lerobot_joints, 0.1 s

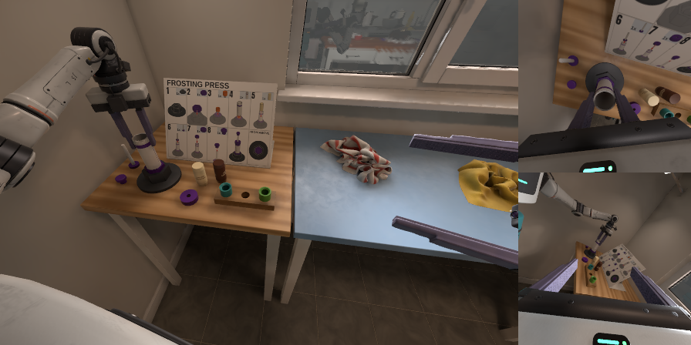R joints 21 39 4 120 -69 74 -64, 417 -119 293, 20 97 -15, 90 -12 43, 128. L joints 73 58 -45 62 -114 112 30, 501 538 154, 0 0 -100, 57 -82 0, 45. Torso joints 384. Base. Camera 148 28 498, 69 25 -68, 34 -94 0
{"right_j1.pos": 20.7, "right_j2.pos": 38.5, "right_j3.pos": 4.0, "right_j4.pos": 119.6, "right_j5.pos": -68.7, "right_j6.pos": 73.9, "right_j7.pos": -64.1, "right_grip.pos": 100, "left_j1.pos": 72.6, "left_j2.pos": 58.3, "left_j3.pos": -44.6, "left_j4.pos": 62.1, "left_j5.pos": -113.7, "left_j6.pos": 111.6, "left_j7.pos": 30.3, "left_grip.pos": 35, "t1.pos": 384.2, "forward.pos": 0.0, "left.pos": 0.0, "turn_left.pos": 0.0}

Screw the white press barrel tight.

{"right_j1.pos": 20.7, "right_j2.pos": 38.5, "right_j3.pos": 4.0, "right_j4.pos": 119.6, "right_j5.pos": -68.7, "right_j6.pos": 73.9, "right_j7.pos": -64.1, "right_grip.pos": 100, "left_j1.pos": 73.7, "left_j2.pos": 58.9, "left_j3.pos": -47.0, "left_j4.pos": 62.1, "left_j5.pos": -112.2, "left_j6.pos": 110.7, "left_j7.pos": 7.7, "left_grip.pos": 30, "t1.pos": 384.1, "forward.pos": 0.0, "left.pos": 0.0, "turn_left.pos": 0.0}
